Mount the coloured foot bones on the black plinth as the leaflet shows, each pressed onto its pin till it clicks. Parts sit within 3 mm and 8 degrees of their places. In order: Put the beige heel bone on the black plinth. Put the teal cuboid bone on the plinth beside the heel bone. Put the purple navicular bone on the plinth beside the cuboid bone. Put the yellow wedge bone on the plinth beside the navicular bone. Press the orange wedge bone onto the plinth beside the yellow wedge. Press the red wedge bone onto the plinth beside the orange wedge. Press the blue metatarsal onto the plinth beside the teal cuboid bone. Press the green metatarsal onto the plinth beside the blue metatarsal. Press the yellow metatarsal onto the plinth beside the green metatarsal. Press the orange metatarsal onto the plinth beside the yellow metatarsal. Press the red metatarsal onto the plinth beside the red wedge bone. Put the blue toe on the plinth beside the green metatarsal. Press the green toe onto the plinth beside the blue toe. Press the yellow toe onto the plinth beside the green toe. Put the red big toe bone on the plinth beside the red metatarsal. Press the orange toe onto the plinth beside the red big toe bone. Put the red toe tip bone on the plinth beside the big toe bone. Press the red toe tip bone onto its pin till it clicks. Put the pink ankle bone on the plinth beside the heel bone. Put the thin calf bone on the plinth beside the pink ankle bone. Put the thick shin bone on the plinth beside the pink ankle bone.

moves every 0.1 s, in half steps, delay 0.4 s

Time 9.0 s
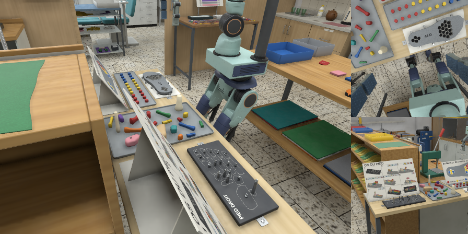C533 R494550497501600501466500594138e568469542

hold
B500501500
B500504500
B500508501
B500513501
B500517502
B500521502
B500524502
B500527502
B500530502
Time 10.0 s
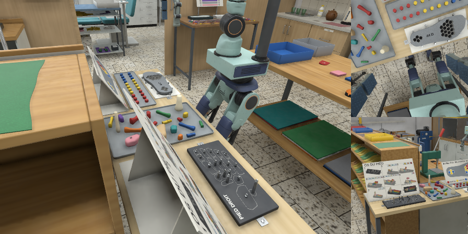C533 R495550494501600500466500594138e569469539

B500533503
B500535503
B501536503
B501537503
B500538503
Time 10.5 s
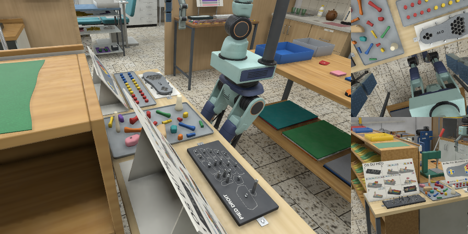C533 R500550481501600500465500594138e574469526

B500538504
B500538504
B500537503
B500535503
B500533503
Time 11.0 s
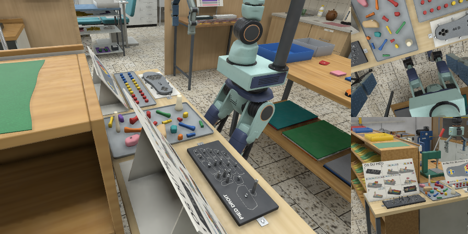C533 R507550461501600501464500593138e581469508

B500532503
B500530502
B500526502
B500522502
B500519502
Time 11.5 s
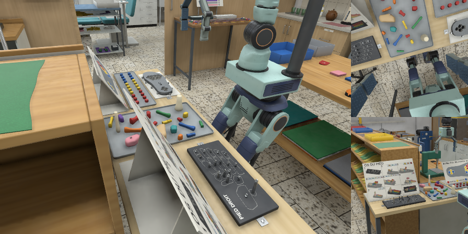C533 R515550441501600501463500593138e588469489

B500516501
B500512501
B500507501
B500503500
hold
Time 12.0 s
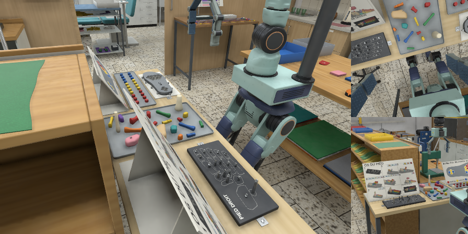C533 R521550428501600501462500593138e593469476

hold
hold
R490512494500488500460
R477530488500472500460
R464556481500456500460
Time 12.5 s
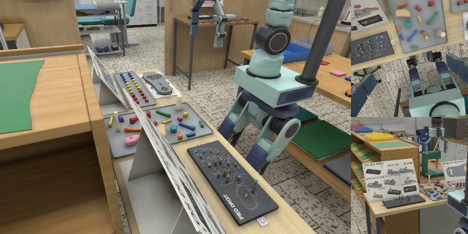C533 R522550425501600501462500593138e594469473

R456578479500448500460
R453592479500444500460
R455598478498442501460
R454602476498442501460
R454602476498444501470
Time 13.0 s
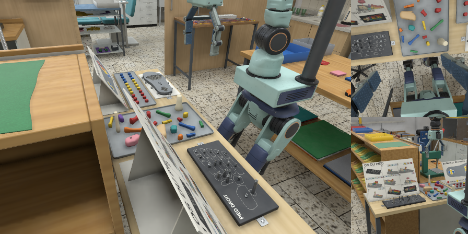C533 R518556422501600501445500583118e588469472

R450602478498446501500
R450600478499446503500
R449602479499446503500
R449600479498448501500
R451592482498456501500
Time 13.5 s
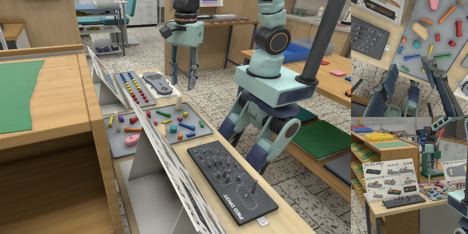C533 R505583416502600501410501544045e564476468

R458584487499464503500
R474562492499478503500e458540494
R489542497499490503500
R496520500
R500506500
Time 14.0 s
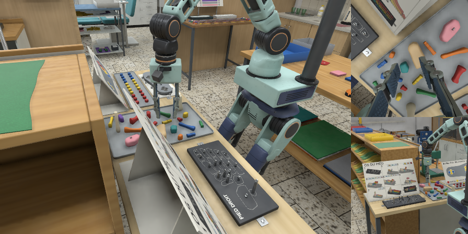C533 R492610411502600501400502497044e541491463

hold
hold
R500518500
R502536499
R502538499
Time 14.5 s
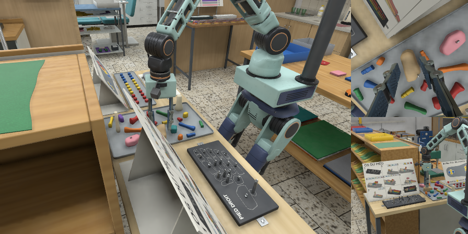C533 R488620410501600501401501486044e534497462

R500526500
R501514502
R500506500
hold
hold
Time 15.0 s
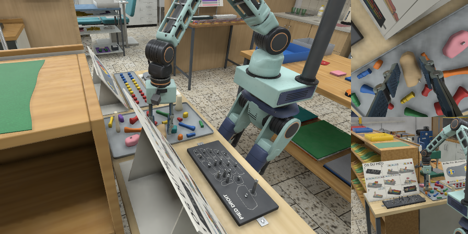C533 R488625410501600501401501487044e532499461

R500500500498500501460
R500500500498500501460
R500500500500500500460
R500500500502500499465
hold
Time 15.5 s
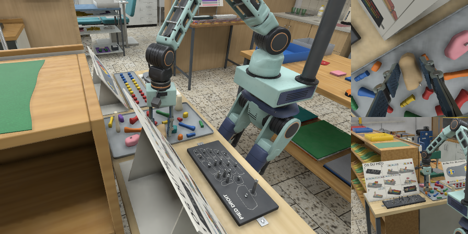C533 R488627410501600501401501487044e532500460

hold
hold
hold
R505478497
R516456491500498500500
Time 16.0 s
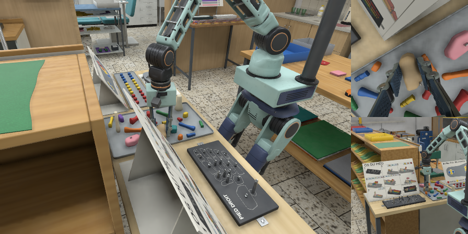C533 R488627410501600500401501487034e532500460

R541442474
R568442454500498500500
R583450436500496500500
R589460426500494500500
R588472417501494497500
R585478412501496497500
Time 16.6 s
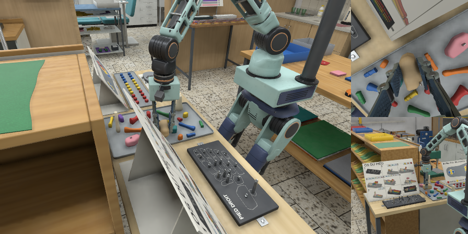C533 R493620407501600500401501486034e536495461

R580484406500494500500
R578486402500494500500
R575492402500494500500
R572494401497494499500
R572498401497496499500
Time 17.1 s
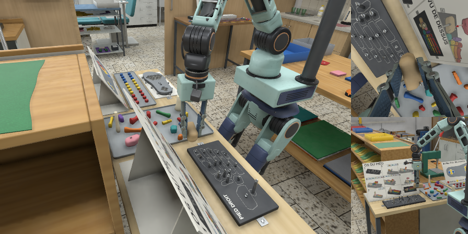C533 R516610387501600501402501482034e547489451

R573500398497496499500
R568506406e513540435
R558510420500498500500
R539514448498498501500
R525514467
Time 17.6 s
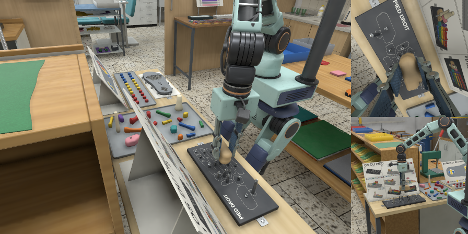C533 R536607360500600501403501477034e552494434

R510508485
R502502496
hold
hold
R499516498
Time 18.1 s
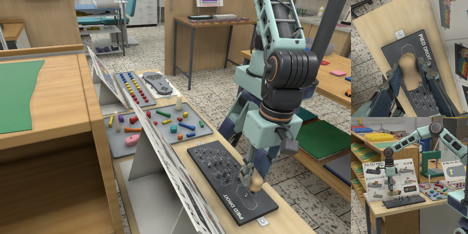C533 R549610341500600501403500475034e556503420

R499532498
R497540499
R500536500
R500530500
R500522500
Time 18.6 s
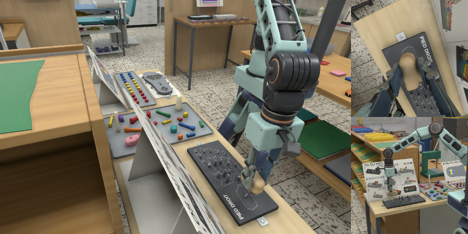C533 R550612341500600500403500475034e556504419

R500518500
R500516500
R500514500
R500514500
R500518500
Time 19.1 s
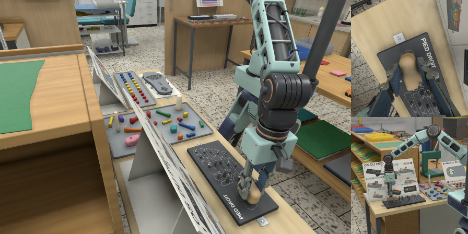C533 R549621340500600500403500475034e555508417

R500524500
R500526500
R500524500
R500510500
R500498500
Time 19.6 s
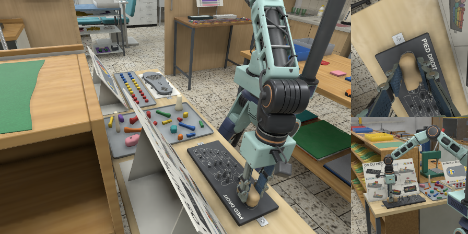C533 R549623340500600500403500475034e555509416

R500494500
hold
hold
R500498500500500500500
hold
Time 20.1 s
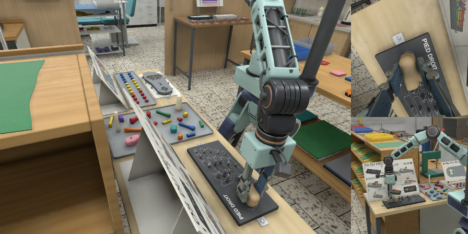C533 R549624340500600500403500475034e555509416

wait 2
R500500500500500500510
R500500500500500500506
hold
R501500502
R501492502
R500472500
R498446501502500499500
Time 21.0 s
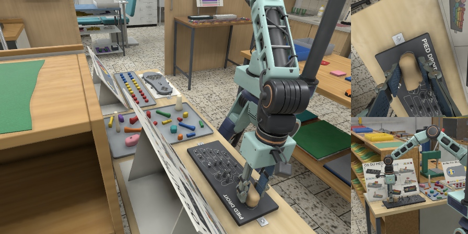C533 R549623340500600500403500475042e555509416

R498418504
R488412519
R469432550500502500500
R451458579499506498500
R443478593502508499500
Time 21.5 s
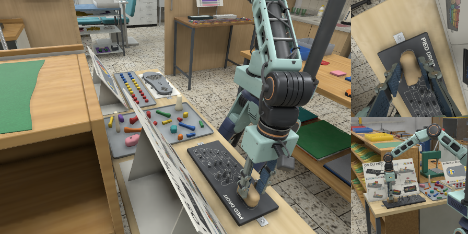C533 R549617341500600500403500475040e556506418

R440494597502510499500
R441506594502510499500
R438512593502510499500
R438518593502512499500
R442522591500514500500
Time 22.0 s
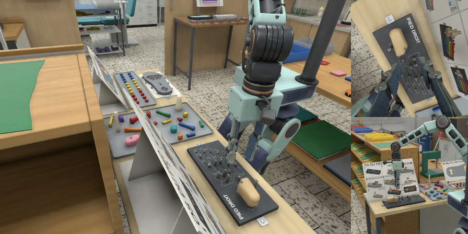C533 R540601356500600500402500478040e555493433

R440528592500514500500
R441530589502514499500
R441534589503514501500e476504539
R443536590503514501500e476504539
R446536591500514500500
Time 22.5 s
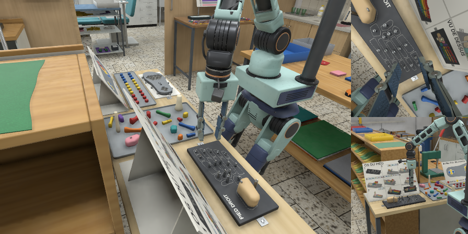C533 R524605381501600500401501489040e553486449

R447534588500512500500
R452532581501510502500
R462530566501508502500
R477528543
R488522523
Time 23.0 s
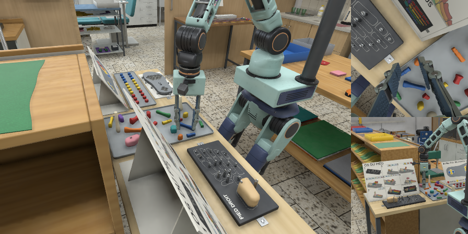C533 R509614406501600500400501502040e547487460

R495510507
hold
hold
R500514500
R500526500500502500500
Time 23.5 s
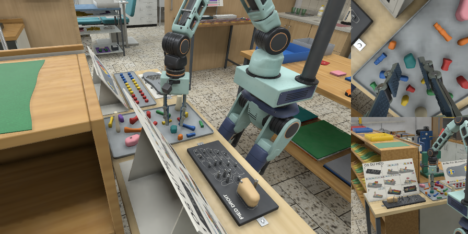C533 R500622421501600500400501508040e542489465

R500528500
R499520498
R502512499
hold
R500500500
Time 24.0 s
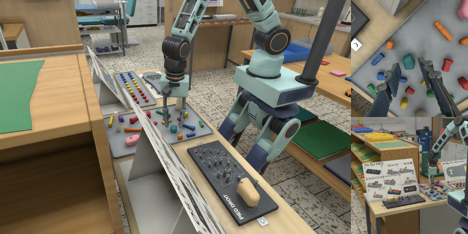C533 R500625421501600500400501508040e541491464

R498500501500500500460
hold
R500500500
hold
hold
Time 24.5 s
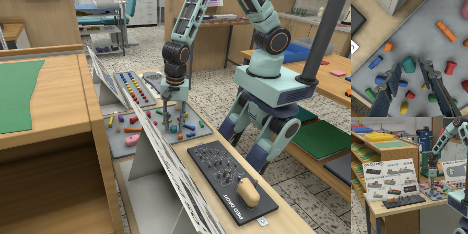C533 R500628421501600500400501509040e539492463

hold
hold
hold
hold
hold
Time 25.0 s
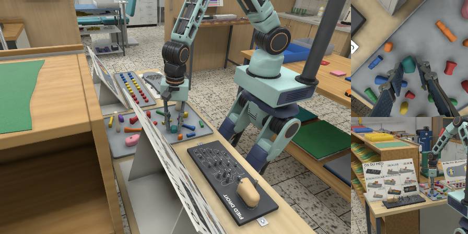C533 R500628421501600500400501509025e539492463

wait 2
R504480495
R513460483
R534450459500498500500
R553452432502494499500
R566462418502492499500
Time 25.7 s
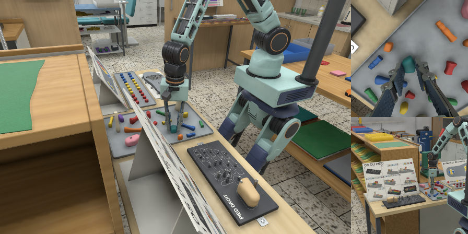C533 R500628421501600500400501509024e539492463

R571474411500492500500
R575482406499492498500
R573488407499492498500
R574492404499490498500
R572494405500490500500
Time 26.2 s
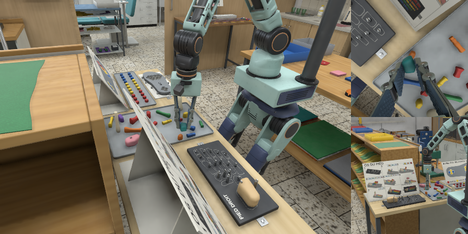C533 R510617408500600501400500505024e548486459

R571498404500490500500
R570502405497490499500
R565508412497490499500
R556512424500492500500
R540516445
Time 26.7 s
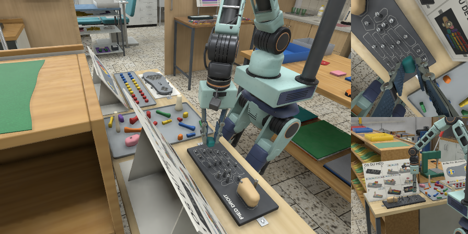C533 R530613382501600501400501497024e553488445

R523518468497498499500
R509510488
R502502496
R499500498500500500500
hold
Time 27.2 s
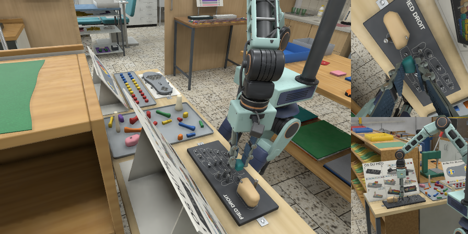C533 R546616361500600502401501489024e556495430

R500502500
R501514502
R500528500
R500528500
R500520500e493512495
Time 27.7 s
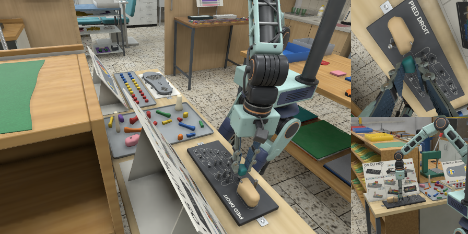C533 R547617359501600501401501489024e556496429

R500516500e492510498
R498516501
R500520500
R500526500
R500526500
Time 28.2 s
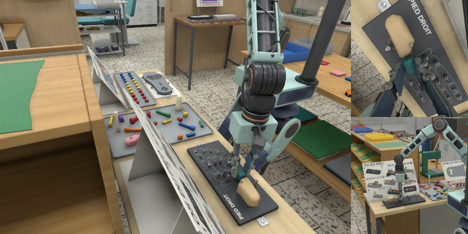C533 R547623359501600501401501489024e555498427

R500524500
R500512500
R500498500
R500496500
hold
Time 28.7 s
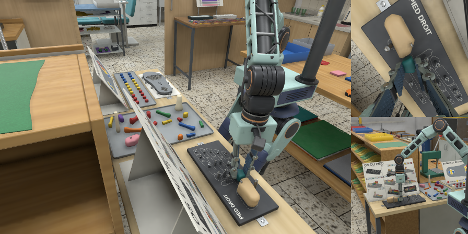C533 R547623359501600500401501489024e554499427

hold
R500500500
hold
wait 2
R500500500500500500510
R500500500500500500506
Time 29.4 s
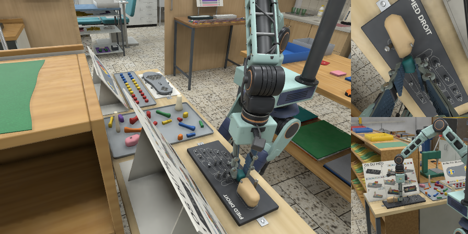C533 R547623359501600501401501489024e554499427

hold
hold
R498492501
R497470502
R485454513
R456456539501496502500
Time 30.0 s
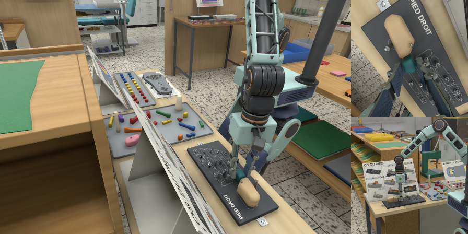C533 R547623359501600500401501489030e554499427

R427468562500492500496
R414480575500490500500
R411488579502488499500
R411494579502488499500
R410500580500488500500
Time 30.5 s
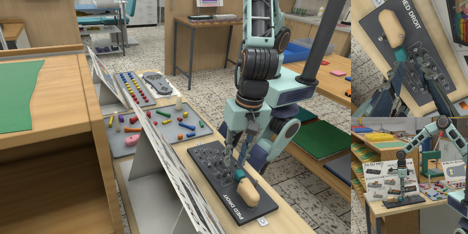C533 R540614365500600501401500487030e555494433

R410502580500486500500
R410502577501486502500
R408504576501486502500
R406506577501486502500
R407508574500488500500
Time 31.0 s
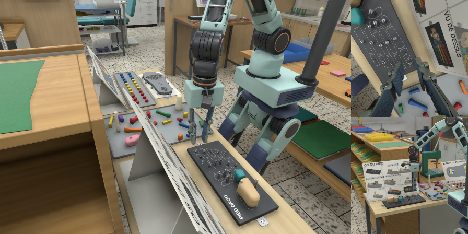C533 R516612386501600500403501476026e547490449

R404508574500488500500
R404508574501488502500
R403508572501488502500e458536540
R403510567501488502500
R403512567500490500500
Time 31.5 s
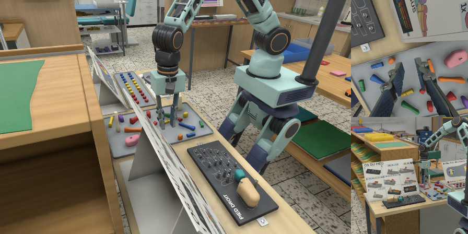C533 R491613407501600500407501463026e538493461

R402514566500490500500
R404516562501492502500
R414518554501494502500
R426520545501494502500
R451522531
